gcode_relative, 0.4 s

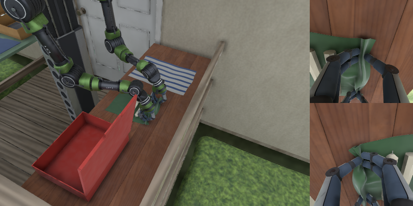R 541 -10 13, -2 -1 -100, -98 -17 2, 0, tips 0 -7 141, 12 8 143, -12 8 143. L 515 151 17, -2 -1 -100, 98 17 -2, 10, tips 0 15 145, 12 -12 146, -12 -14 147. Base. Camera 987 -624 973, -37 57 -73, 82 57 4

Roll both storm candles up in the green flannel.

T1 G91 G1 X-0.8 Y0.0 Z1.1
T1 M100 (thumb) 0.0 3.2 -1.1
T1 M100 (index) 0.0 -1.9 -0.5
T1 M100 (middle) 0.0 -1.9 -0.5
T2 G91 G1 X-1.3 Y0.2 Z1.0 A0.0 B0.0 C0.0 S0.0
T2 M100 (thumb) 0.0 -3.4 -0.9
T2 M100 (index) 0.0 4.1 -0.1
T2 M100 (middle) 0.0 4.6 0.0
